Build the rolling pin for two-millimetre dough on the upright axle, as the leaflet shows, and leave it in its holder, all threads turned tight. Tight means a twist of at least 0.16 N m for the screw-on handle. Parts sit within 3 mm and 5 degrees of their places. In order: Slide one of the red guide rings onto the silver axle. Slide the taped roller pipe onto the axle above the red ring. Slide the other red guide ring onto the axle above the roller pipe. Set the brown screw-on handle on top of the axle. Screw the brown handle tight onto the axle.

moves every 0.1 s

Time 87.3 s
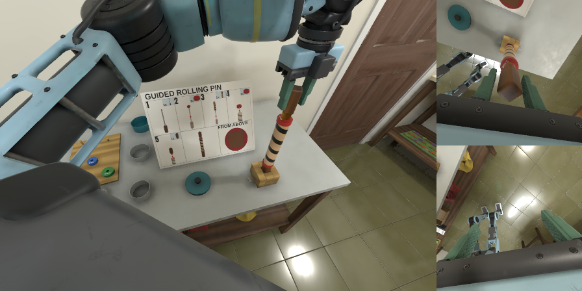C548 R606551251500600500591501459110e617500174 L544564337500600500589500546044e470524319 E525548

L500500501500441500500
L500500500500441500500
L500500500500441500500e498492497
L500500500500441500500
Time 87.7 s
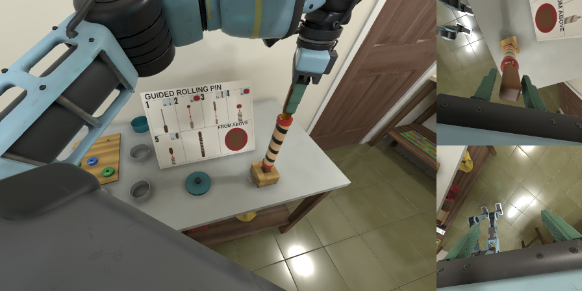C548 R606551251500600500591501459110e616500174 L544564337500600500520500598044e470521318 E525548

L500500500500441500500
L500500500500440500500
L500500500500440500500
L500500500501441500500
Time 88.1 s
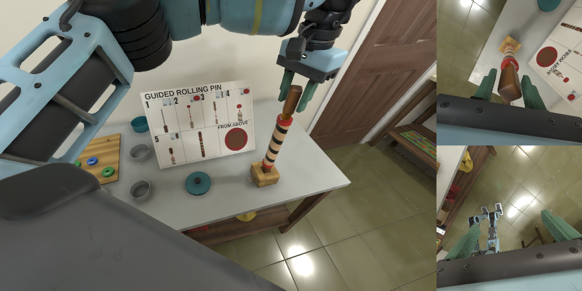C548 R606551251500600500591501459110e616500174 L544564337501600500435500576044e470519317 E525548

L500500500501445500472
L500500500500466500500
L500500500500488500500
L500500500
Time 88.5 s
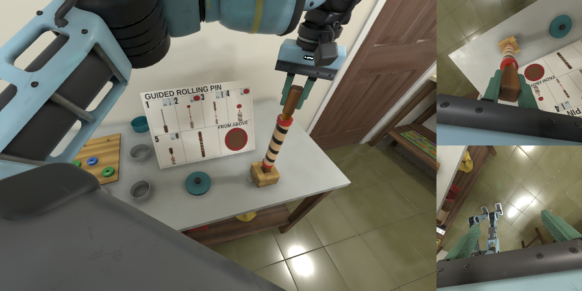C548 R606551251500600500591501459110e617500174 L544564337500600500410500543026e470517317 E525548

L500500500500504500500
L500500500500525500500
L500500500500547500500e500504502
L500500500500557500500
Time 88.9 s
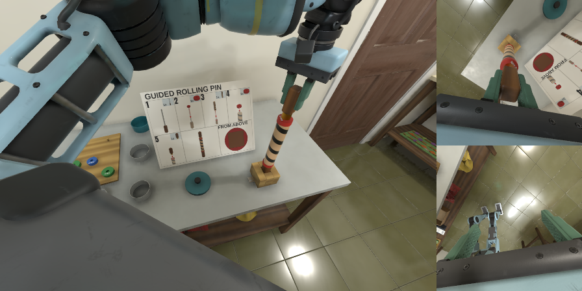C548 R606551251500600500591501459110e616500174 L544564337500600501440500580026e470518317 E525548

L500500500499559500500
L500500500499560500500
L500500499500560500500
L500500499500560500500e500502501
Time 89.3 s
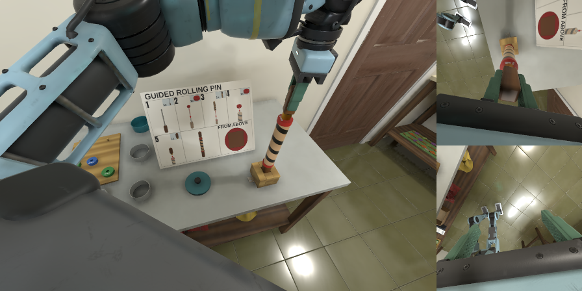C548 R606551251500600500591501459110e616500174 L544564337500600501526499597026e470521318 E525548

L500500500499560500500
L500500500499559500500
L500500499499559500500
L500500499499559500500
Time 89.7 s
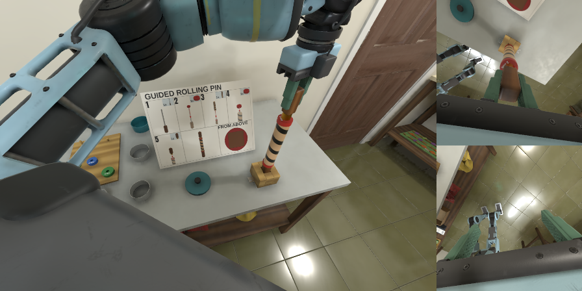C548 R606551251500600500591501459110e616500174 L544564337500600501592499540026e470523319 E525548

L500500499499559500500
L500500499499559500500
L500500499499555500518
L500500500499534500500
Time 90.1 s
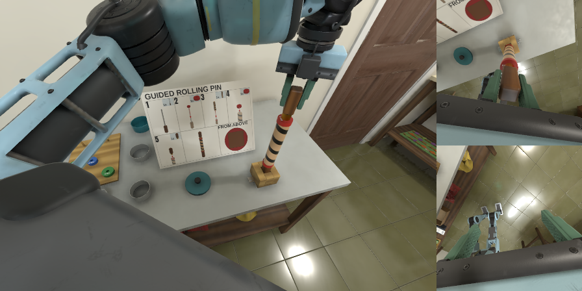C548 R606551251500600500591501459110e616500174 L544564337501600501594500467029e470526320 E525548

L500500500499513500500
hold
L500500500500495500500
L500500500500474500500
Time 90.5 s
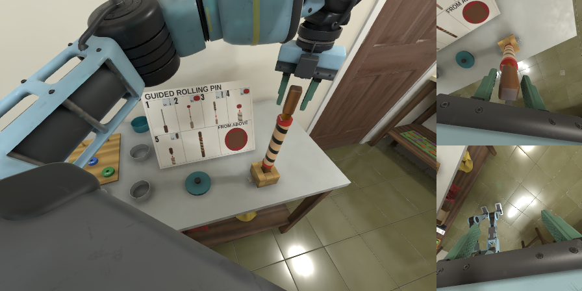C548 R606551251500600500591501459110e616500174 L544564337501600500591500458044e471526320 E525548

L500500500500453500500e498493498
L500500500500443500500
L500499500500441500500
L500501500500440500500
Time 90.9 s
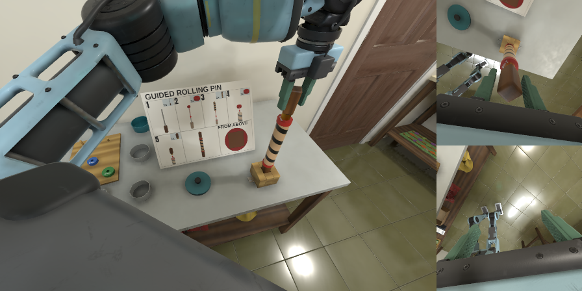C548 R606551251500600500591500459110e617500174 L544564337501600500589499546044e470524319 E525548

L500500500500441500500
L500500500500441500500
L500499500500440500500
L500500500500441500500
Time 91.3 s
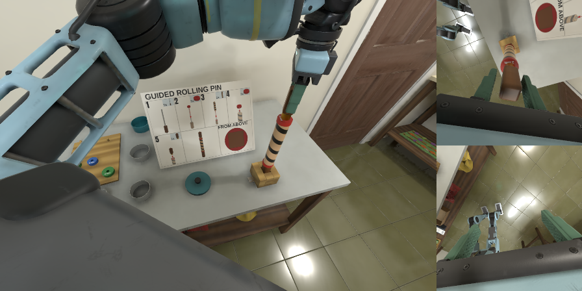C548 R606551251500600500591501459110e617500174 L544564337501600500519500598044e470522319 E525548

L500500500500441500500e499492497
L500500500500441500500
L500500500500441500500
L500500500500441500500
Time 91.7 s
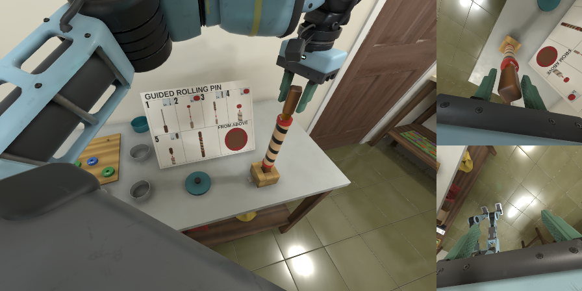C548 R606551251500600500591501459110e616500174 L544564337501600500436500577044e470519318 E525548

L500500500500445500472
L500500500500466500500
L500500500500488501500
hold
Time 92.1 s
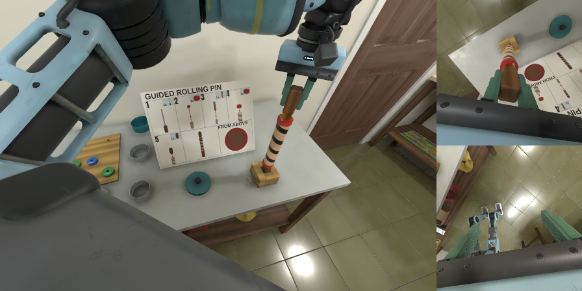C548 R606551251500600500591501459110e617500174 L544564337500600500410500543026e470518317 E525548

L500500500500500500500
hold
hold
hold
L500500500500518500500
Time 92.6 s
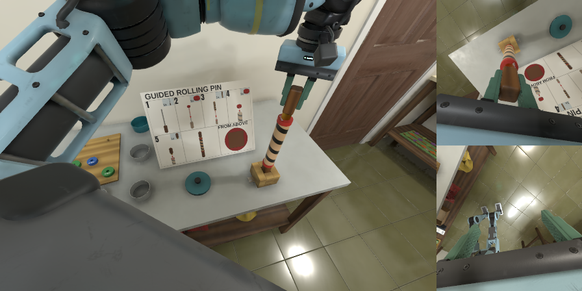C548 R606551251500600500591501459110e617500174 L544564337500600500410500543026e470518317 E525548

L500500500500537500500e500500500
L500500500500549500500
L500500500500556500500
L500500500500559500500
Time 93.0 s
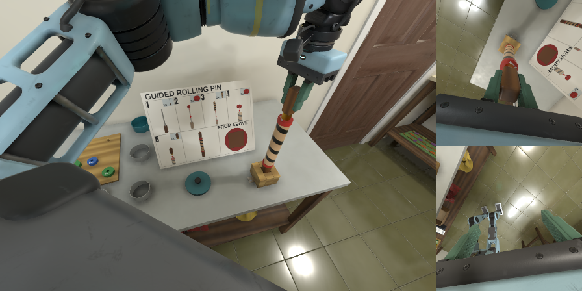C548 R606551251500600500591501459110e617500174 L544564337500600500458500591026e470519318 E525548

L500500500500559500500
L500500499500559500500
L500500499499560500500
L500500500499560500500
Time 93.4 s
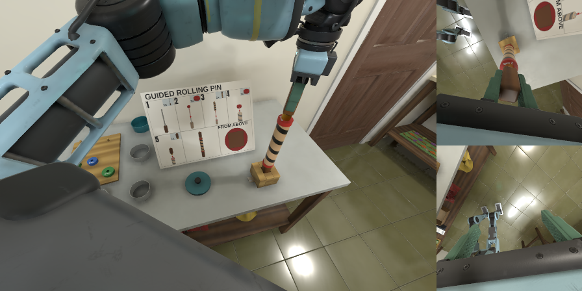C548 R606551251500600500591501459110e617500174 L544564337500600501545499589026e470522319 E525548

L500500500499558500500
L500500499499552500500
L500500499499545500500
L500500499499531500500
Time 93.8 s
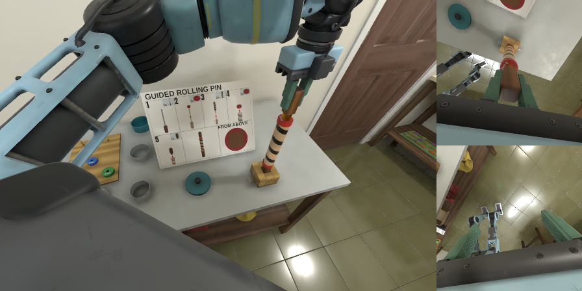C548 R606551251500600500591501459110e617500174 L544564337500600501595500531026e470525320 E525548

L500500499499520500500
L500500499499516500500e501497499
L500500500499515500500
L500500500499515500500
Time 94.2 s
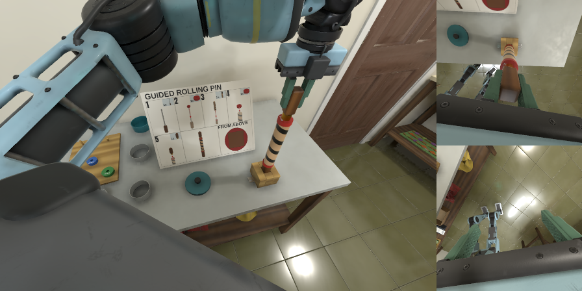C548 R606551251500600500591501459110e617500174 L544564337500600501600500504026e470524319 E525548

L500500499499515500500
L500500499499515500500
L500500499499514500500
L500500499499514500500
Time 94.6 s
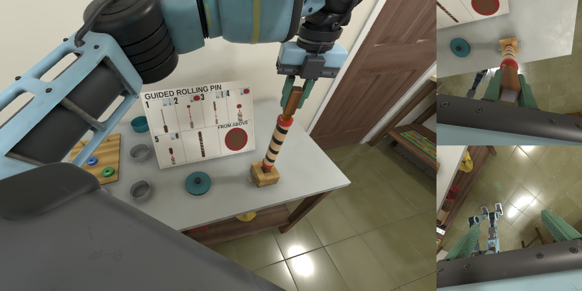C548 R606551251500600500591501459110e616500174 L544564337500600501598500482026e470525320 E525548

L500500499499515500500
L500500499499516500500
L500500499499515500500
L500500499499511500500
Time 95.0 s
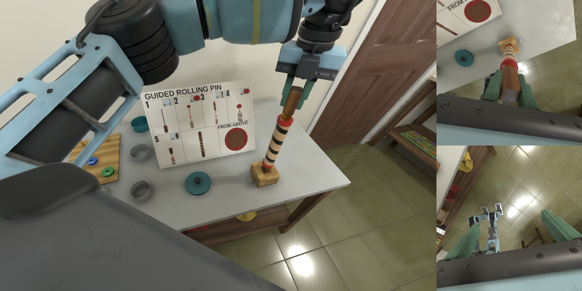C548 R606551251500600500591501459110e616500174 L544564337500600501593500463026e470525320 E525548

L500500500500499500500
L500500500500496500500
hold
L500500500
hold
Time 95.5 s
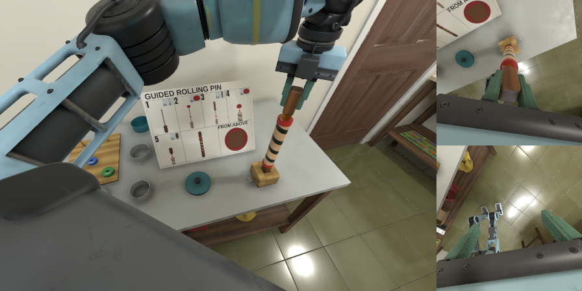C548 R606551251500600500591501459110e616500174 L544564337500600501592500461026e471525320 E525548

L500500500500500500539
hold
hold
hold
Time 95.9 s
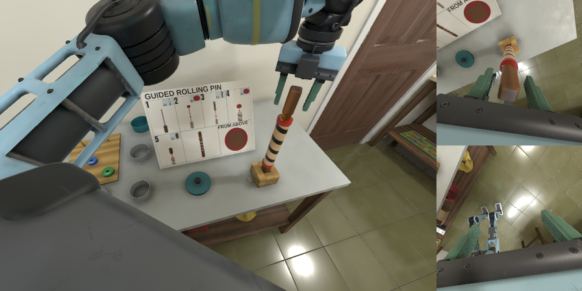C548 R606551251500600500591501459110e616500174 L544564337500600501592500461056e471525320 E525548

hold
hold
hold
L500492500
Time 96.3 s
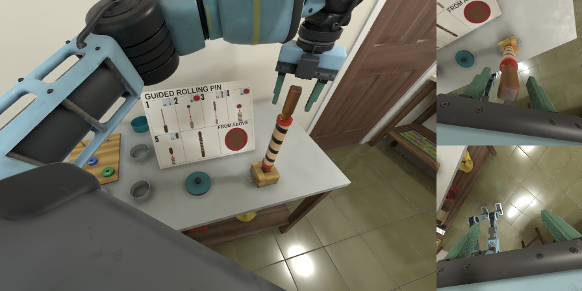C548 R606551251500600500591501459110e616500174 L544564337500600501592500461065e471525320 E525548

L500480500
L500468499
L500462498
L500465488
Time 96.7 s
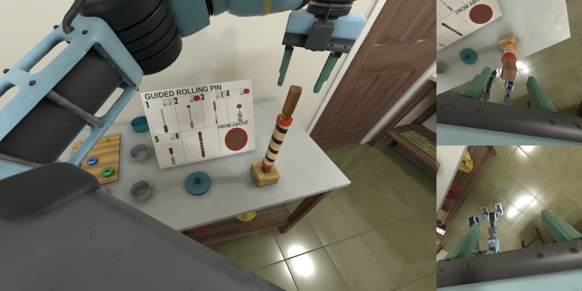C548 R606551251500600500591501459110e616500174 L544552337500600501592500461065e473519316 E525548

L501472473e497476489
L500482463e493478492
L499488458
L500494464
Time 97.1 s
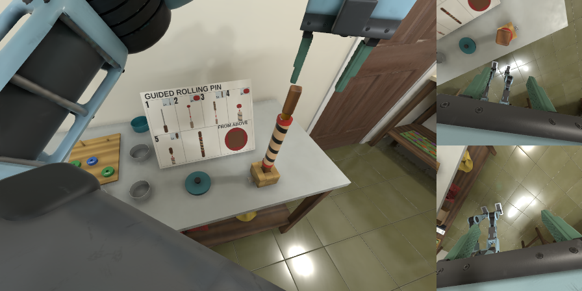C548 R606551251500600500591501459110e616500174 L544542320500600501592500461065e471511313 E525548

L500495474
L500498486
L500499495
hold
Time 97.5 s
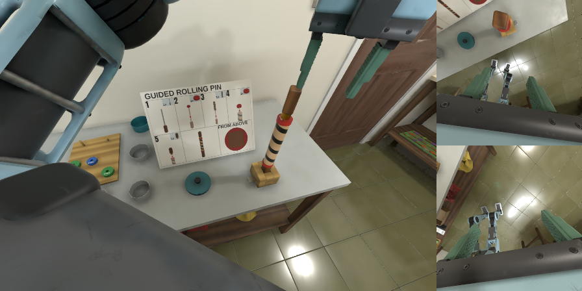C548 R606551251500600500591501459110e616500174 L544541315500600501592500461065e470510313 E525548

hold
hold
hold
hold
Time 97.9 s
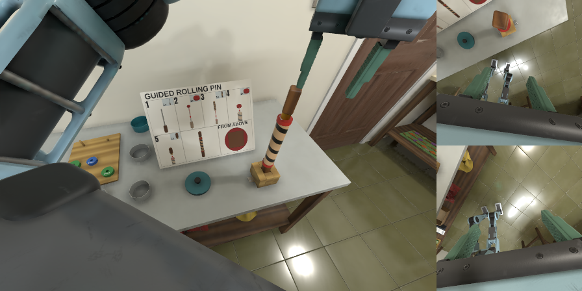C548 R606551251500600500591501459110e616500174 L544541315500600501592500461065e471510312 E525548

hold
hold
hold
hold
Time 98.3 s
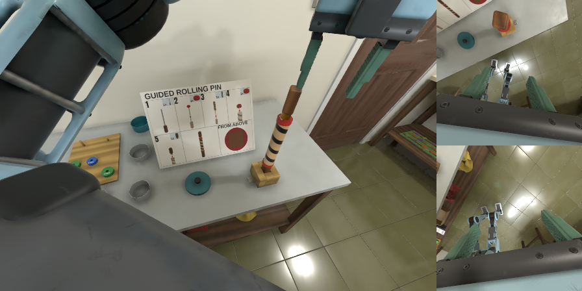C548 R606551251500600500591501459110e616500174 L544541315500600501592500461065e471510312 E525548

done
